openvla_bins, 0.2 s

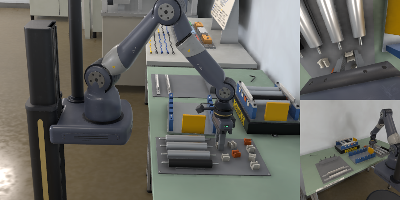R 258 166 1502, -3 92 40, -9 -40 91, 30. Base. Camera 756, 4 -92 -40

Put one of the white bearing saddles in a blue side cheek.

128 128 128 128 128 128 3 128 128 128
